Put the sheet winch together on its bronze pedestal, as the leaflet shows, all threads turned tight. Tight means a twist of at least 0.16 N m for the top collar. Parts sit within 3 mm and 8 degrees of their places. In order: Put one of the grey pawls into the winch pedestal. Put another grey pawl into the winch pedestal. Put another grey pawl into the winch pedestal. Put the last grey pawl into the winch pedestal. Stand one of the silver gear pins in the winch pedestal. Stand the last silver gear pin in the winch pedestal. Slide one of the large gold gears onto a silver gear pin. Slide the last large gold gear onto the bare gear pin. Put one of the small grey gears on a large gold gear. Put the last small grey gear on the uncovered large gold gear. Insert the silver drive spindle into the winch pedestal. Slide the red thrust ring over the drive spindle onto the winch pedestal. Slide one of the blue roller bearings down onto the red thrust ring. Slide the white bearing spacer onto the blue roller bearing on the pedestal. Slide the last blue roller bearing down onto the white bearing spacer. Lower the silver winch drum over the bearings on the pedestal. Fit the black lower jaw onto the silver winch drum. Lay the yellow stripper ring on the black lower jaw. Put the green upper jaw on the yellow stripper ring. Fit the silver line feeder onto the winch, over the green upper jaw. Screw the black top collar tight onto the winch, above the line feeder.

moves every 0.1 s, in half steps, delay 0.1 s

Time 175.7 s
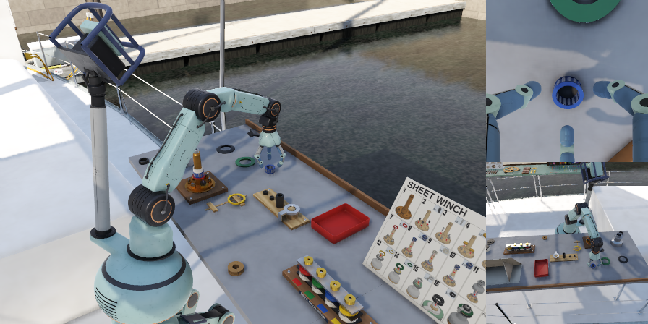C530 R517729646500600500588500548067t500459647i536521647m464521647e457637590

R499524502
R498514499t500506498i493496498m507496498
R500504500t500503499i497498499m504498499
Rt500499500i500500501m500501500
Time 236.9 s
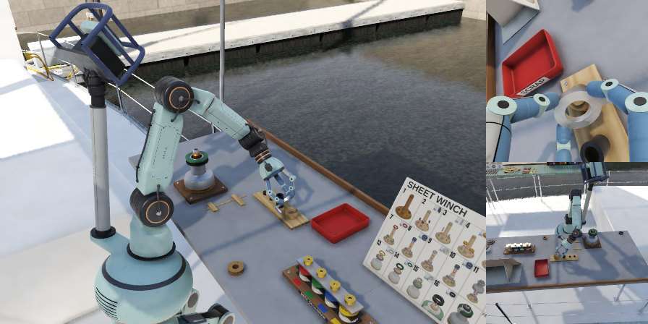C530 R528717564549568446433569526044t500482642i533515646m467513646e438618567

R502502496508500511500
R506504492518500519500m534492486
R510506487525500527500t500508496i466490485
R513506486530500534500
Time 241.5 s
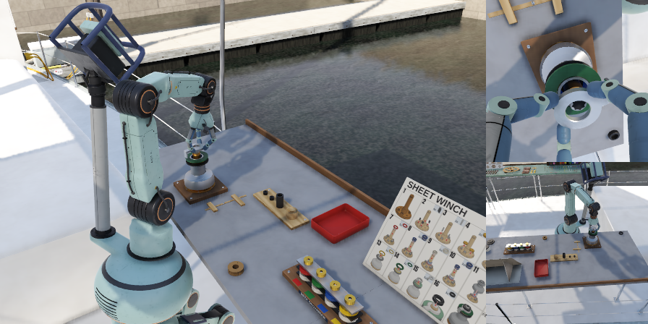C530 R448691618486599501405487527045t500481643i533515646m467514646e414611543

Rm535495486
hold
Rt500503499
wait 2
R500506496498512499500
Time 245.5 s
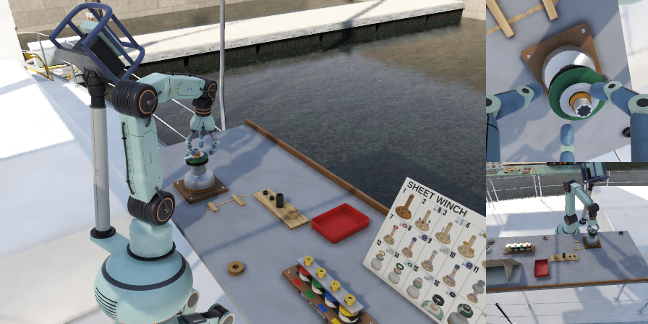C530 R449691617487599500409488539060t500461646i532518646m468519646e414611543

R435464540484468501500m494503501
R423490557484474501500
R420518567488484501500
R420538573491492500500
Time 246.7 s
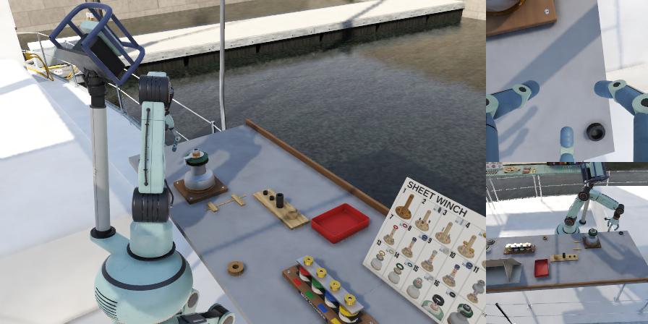C530 R405709655494598483403497522072t500456646i538522646m461522647e420619583

R423554566513504495500
R420554567513504495500
R424550564512504497500
R431546558512504497500
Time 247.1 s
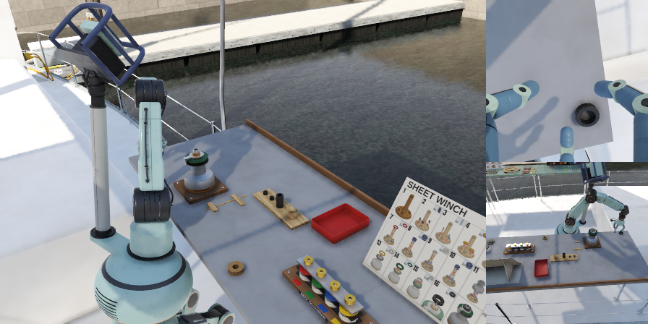C530 R388720669497600491403500525072t500456646i538522646m461522647e412627596

R442536548512502497500
R456528537510502498500
R471518524507502499500
R486508511
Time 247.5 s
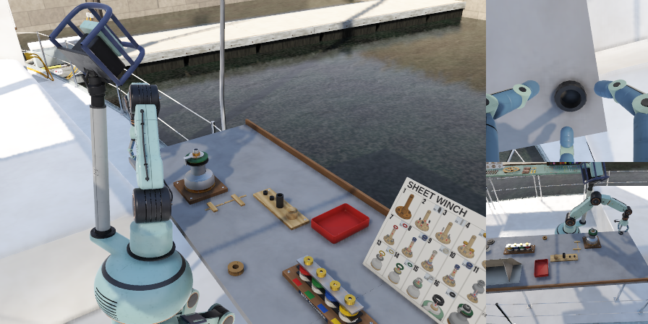C530 R374729681500600499404501527072t500456646i538522646m461522647e404634605

R496502503
hold
hold
R502514501t500505500i496497500m504498500
R500530500
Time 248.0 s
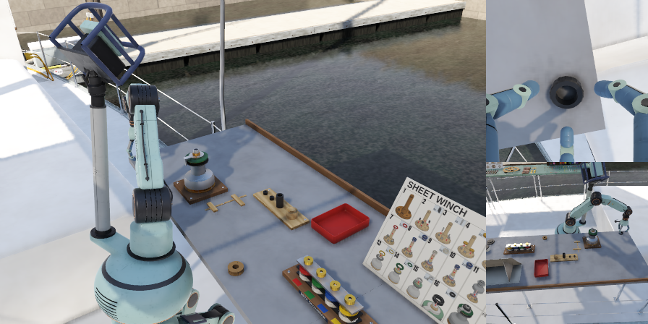C530 R373729682500600500404500527072t500456646i538522646m461522647e403635606

R500532500t500505500i496497500m505497500
R500526500i496498499m504498499
R500514500t500511498i487493497m514492497
Rt500505499i494497499m506496499
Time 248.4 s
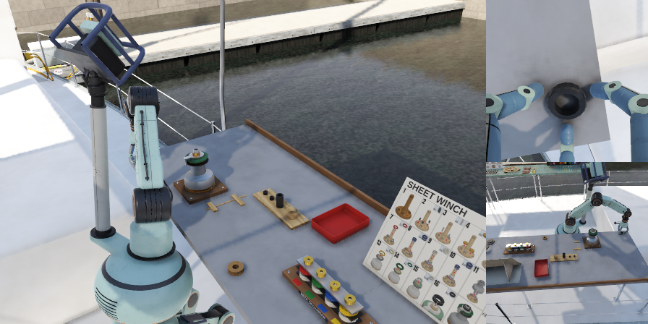C530 R373735682500600500404500527063t500461646i534519646m466520647e403636608

Rt500498501i503502501m498501501
Rm493504501
Rt500496501m495503501
Rt500505500i497498500m504498500
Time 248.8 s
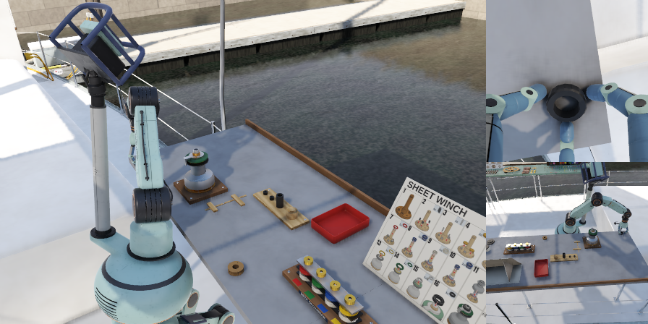C530 R373736682500600500404500527056t500463647i531518646m469518646e403636608

Ri496498500m504498500
Rt500506500i496498500m504498500
Rt500505500i496498500m504498500
Rt500505500i496498500m504498500
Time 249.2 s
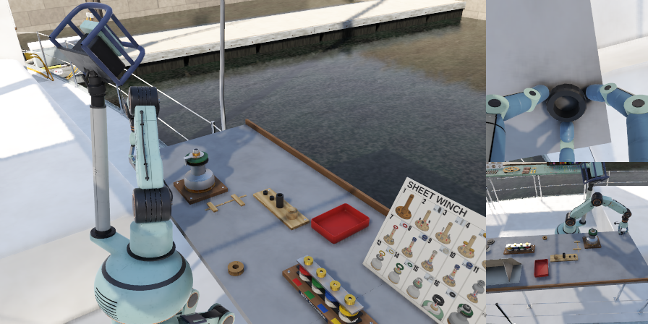C530 R373736682500600500404500527049t500468647i529517646m471516646e403636608

Rt500505500i496498500m504498500
Rt500503499i498498499m503498499
Rt500507497i491494497m509494497
Rt500512495i485491494m515491494
Rt500514495i484490493m517490493
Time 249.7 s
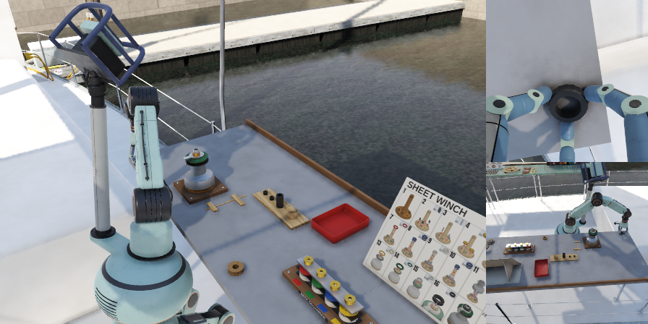C530 R373736682500600500404500527044t500471647i527516646m474516647e403636608

Rt500513495m516490493
hold
hold
R503476499
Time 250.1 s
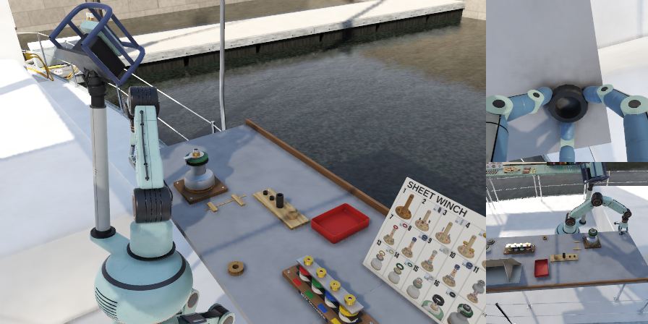C530 R373736682500600500404500527042t500472646i526515646m475515646e403636608

R511452496500498500500
R527428489500490500500
R544414481500484500500
R557404473500480500500
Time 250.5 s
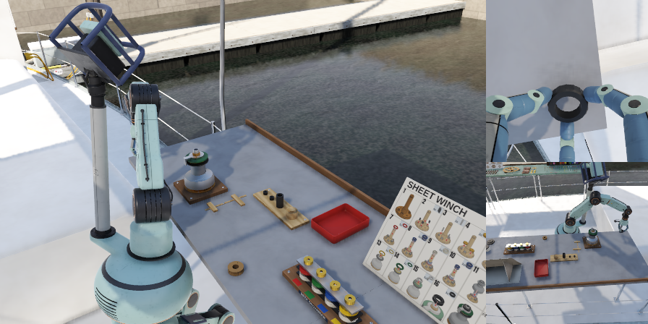C530 R376727681500600500403500524042t500472646i526515646m475515646e405633604

R563406470500478500500
R569408466500476500500
R572412463498476499500
R575418458498472499500
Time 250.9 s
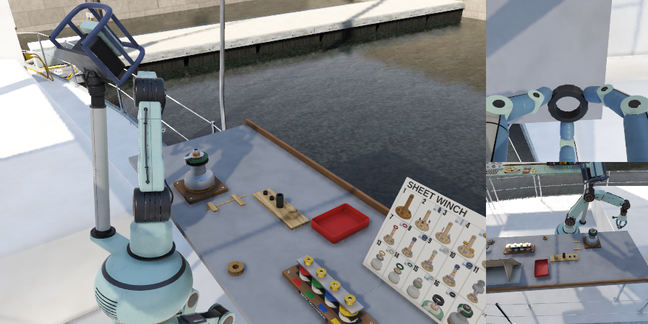C530 R391704673499600501400499505042t500472646i526515646m475515646e413624592

R577426454500470500500
R583432446500468500500
R586444439498466499500
R588462435498464499500
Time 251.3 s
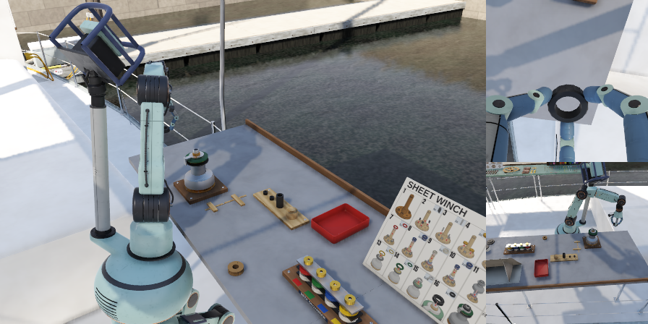C530 R408688662499600501402499483042t500472646i526515646m475515646e420617577

R590478430498462499500
R587492422499462497500
R583502417501462498500
R579510411500460500500
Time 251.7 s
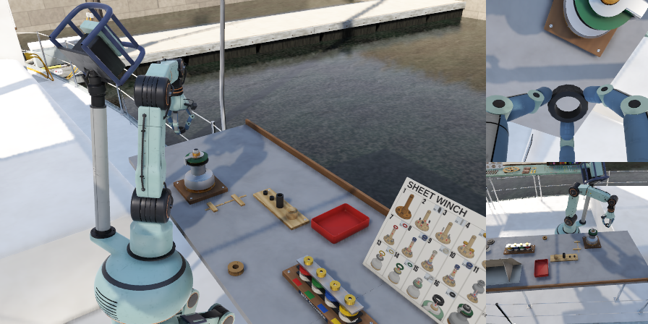C530 R428684646499600500410499456042t500472646i526515646m475515646e423613561

R572514408498462499500
R554516413499468497500
R539518421499472497500
R523516440499480497500
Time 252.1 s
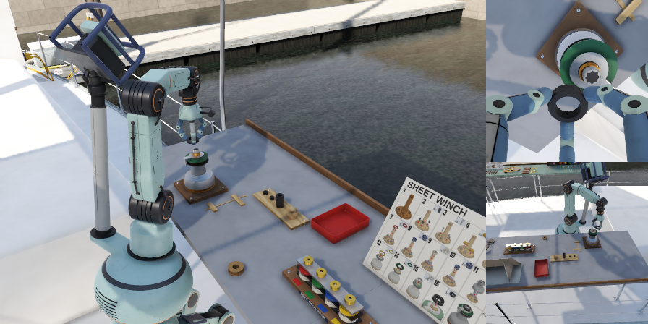C530 R441686626498600501425499433042t500472646i526515646m475515646e419611545

R511512461498488499500
R505506480
hold
hold
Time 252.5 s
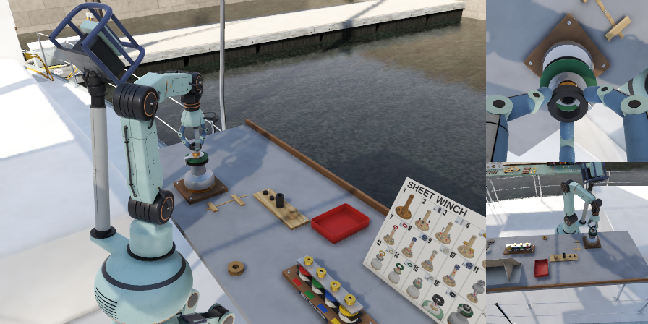C530 R444688619498600500431499428042t500472646i526515646m475515646e415611538

hold
hold
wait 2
R503512499
R504524500
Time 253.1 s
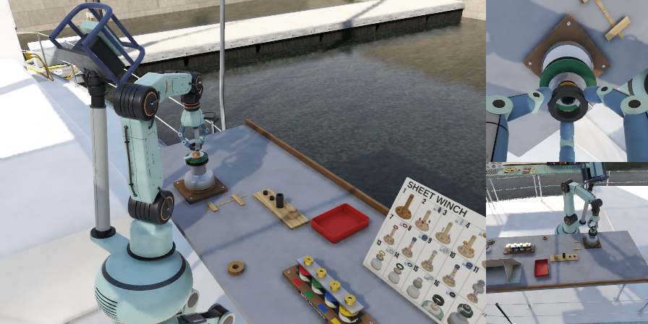C530 R444688619498600500431499428042t500472646i526515646m475515646e415611538

R502522501
R498514499
R498512499
R499510502
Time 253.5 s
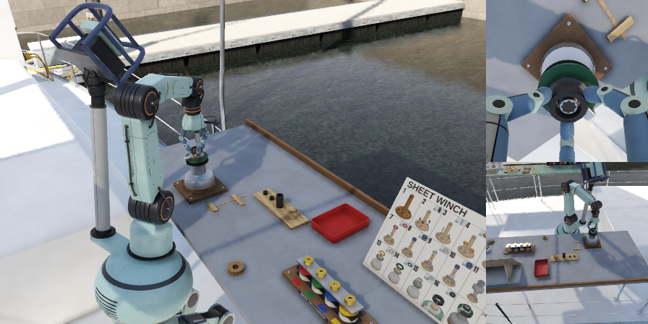C530 R444693619498600499431499428042t500472646i526515646m475515646e416611539

R499506502
R500502500
hold
hold
R502502501500524500500
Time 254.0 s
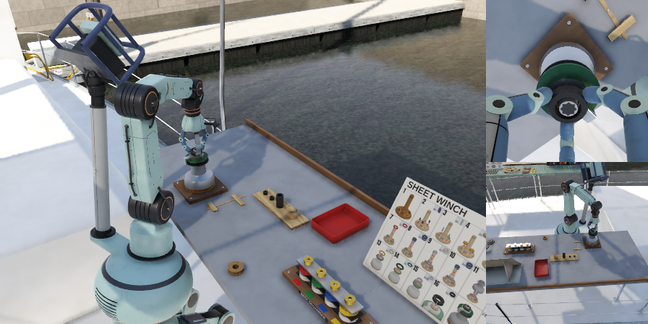C530 R444694619499600499431499428042t500472646i525515646m474515646e416611539

R502502501500550500500
R503500499498580499500
R503500499498602499500t500512496i484492494
R503502499498614499500
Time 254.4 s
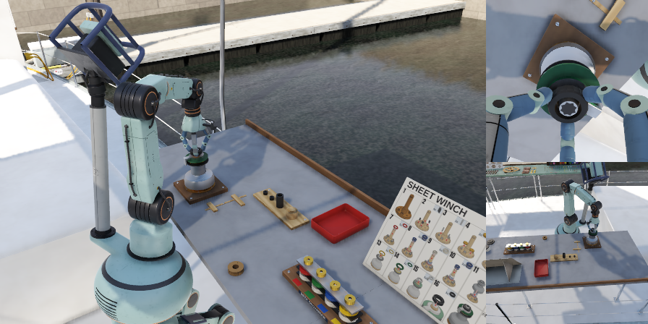C530 R444694619499600499410499456042t500473646i526514646m474516646e416611539

R503502499500618500500
R503500499498618499500
R503500499497616501500t500511496i484492494m516488492
R503502499497616501500
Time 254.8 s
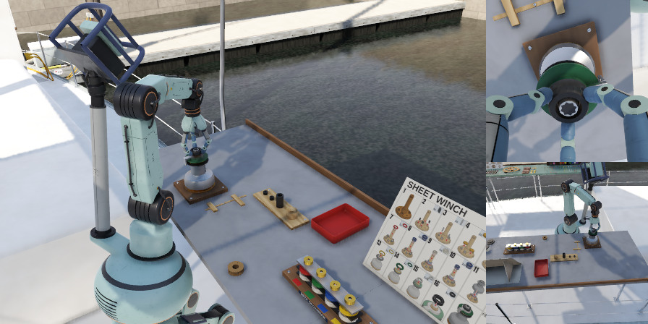C530 R444694618499600499408499539042t500473646i526515646m475516646e416611539

R504502497498618499500
R502500496498618499500
R502500496498618499500
R502502496498618499500
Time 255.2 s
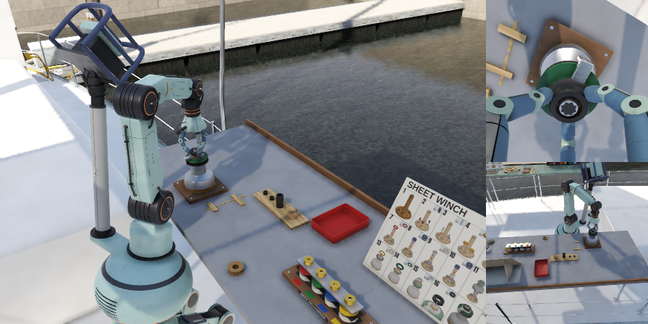C530 R444694618499600499470500595042t500473646i527515646m475516646e415611539

R501500498498614499500
R501500498498614499500
R501500498498618499500i482493493m514488493
R501500498498614499500
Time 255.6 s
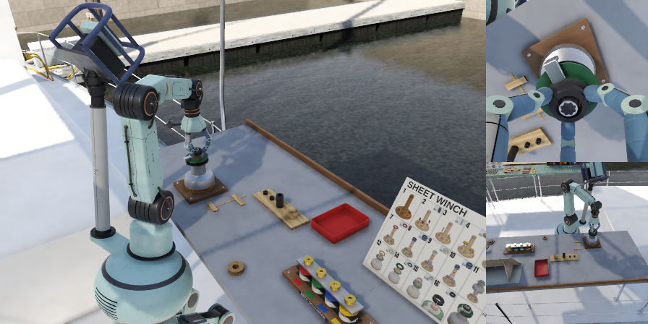C530 R444694618499600499544501590042t500473646i527515646m476516646e415611538

R501500498498616499500
R501500498499618502500
R501500498499614502500
R501500498498616499500
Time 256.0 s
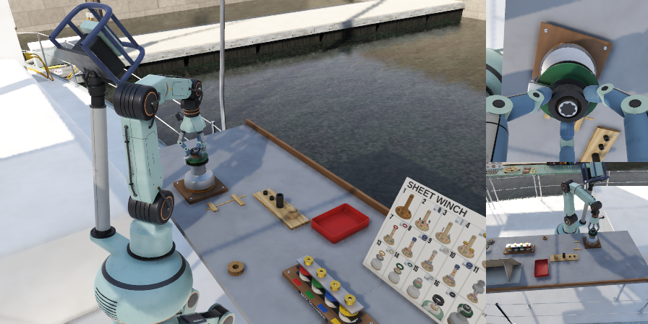C530 R443694619499600500599501514042t500472646i526515646m475514646e415611538

R501500498496616498500
R501500498497618501500
R500500500497618501500
R500500500498618499500
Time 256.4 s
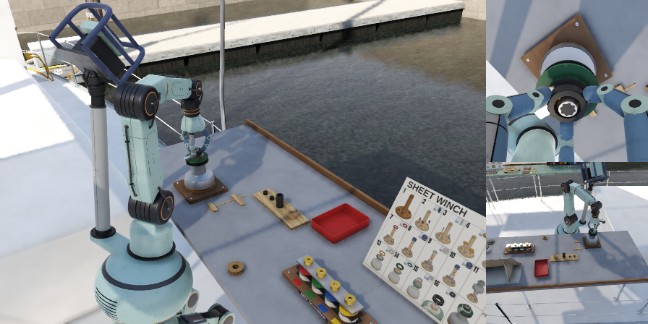C530 R443694619499600500575501434042t500471646i526514645m475514646e416611539

R500500500498612499500t500513495i484494494m515491494
R500500500498596499500
R500500500499570502500
R500500500499538502500
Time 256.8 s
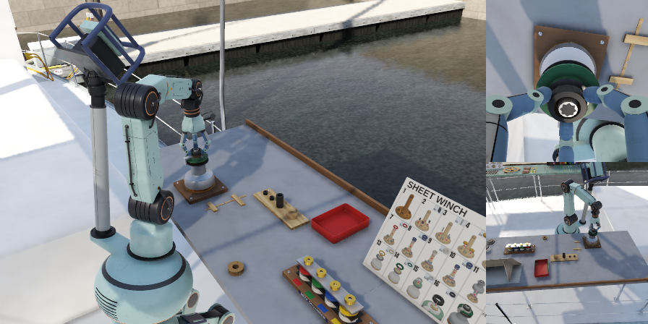C530 R444694619499600499504499400042t500472646i525515645m474514646e416611539

hold
R500500500500502500500
hold
Rt500509497i488494496m513493495
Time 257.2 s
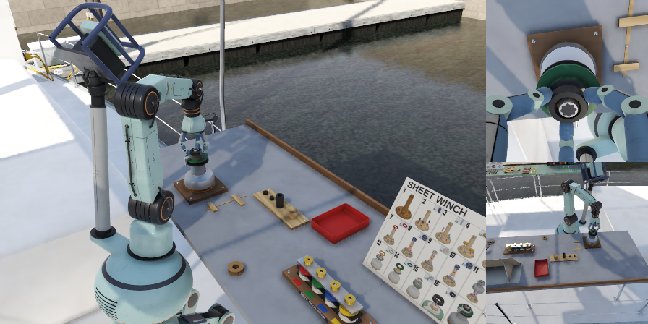C530 R444694619499600500487499401042t500472646i525515645m474514646e416611539

Rt500503499i496498499m504498499
R500498500500498500500t500499500i501500500m499500500
R500498500500492500500t500497500i503502500m497501500
R498498499500484500500t500497500i503502500m497502500
R498500499500466500500
